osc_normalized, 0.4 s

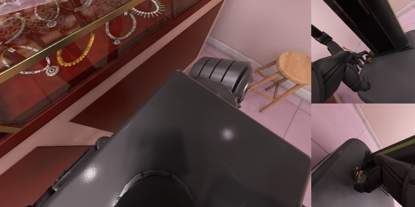R -20 -132 267, -2 26 -97, -99 14 5, 28, tips 12 11 104, 12 67 105, 5 37 63, -8 34 56, -18 33 50. L 151 31 398, -21 -19 -96, 72 63 -29, 15, tips 14 -20 90, 14 -59 92, 6 -37 62, -8 -34 55, -18 -33 50. Head -49 69. Camera 88 -42 1056, 24 -27 -93, -75 -66 0

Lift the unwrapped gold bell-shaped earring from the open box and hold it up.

[0.000, 0.000, 0.000, 0.000, 0.000, 0.000, 0.55, -0.001, 0.045, 0.000, 0.000, -0.043, 0.000, 0.000, 0.000, 0.000, 0.000, 0.000, 0.000, 0.000, 0.000, 0.000, 0.000, 0.000, 0.000, 0.000, 0.000, 0.000, 0.61, 0.000, 0.000, 0.000, 0.000, 0.000, 0.000, 0.000, 0.000, 0.000, 0.000, 0.000, 0.000, 0.000, 0.000, 0.000, 0.000, 0.000]
